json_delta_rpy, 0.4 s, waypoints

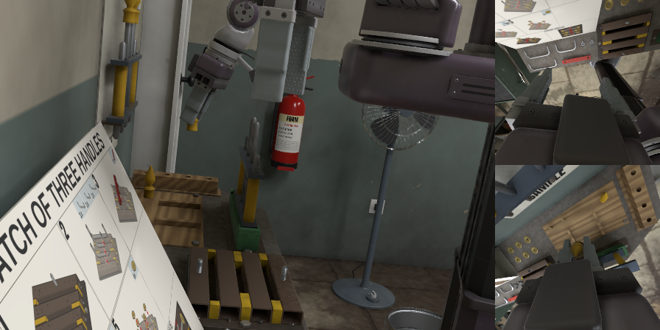R 442 -57 208, 33 11 -94, 5 -99 -10, 24. L 165 409 336, 1 0 -100, 0 -100 0, 94. Camera 33 987 386, 25 -94 -23, -95 -29 13

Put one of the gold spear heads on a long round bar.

{"right": {"position": {"x": -79.5, "y": 6.3, "z": 46.8}, "rotation": {"roll": -5.5, "pitch": -4.3, "yaw": 24.9}, "grip": 0.00}, "left": {"position": {"x": 0.2, "y": 0.0, "z": 0.0}}}
